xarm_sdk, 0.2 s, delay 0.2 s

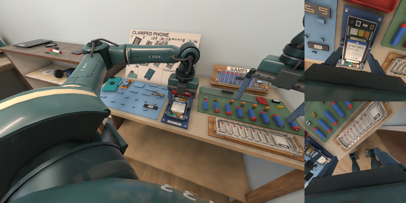R 479 38 175, 0 0 -100, 0 -100 0, 110. L 440 278 56, 0 0 -100, 47 -88 0, 76. Base. Head 48 40. Camera 86 63 394, 51 57 -64, 74 -67 0
right.set_servo_cartesian([479.0, 38.3, 175.3, -180.0, 0.0, 0.0])
right.set_gripper_position(850)
left.set_servo_cartesian([440.4, 277.9, 55.9, 179.9, -0.2, 28.0])
left.set_gripper_position(587)
base.move(0.0, 0.0, 0.0)
head.move(48.1, 40.1)

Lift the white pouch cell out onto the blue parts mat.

left.set_servo_cartesian([440.5, 277.8, 41.2, 179.9, -0.2, 28.0])
left.set_gripper_position(487)
base.move(0.1, -0.2, 0.0)
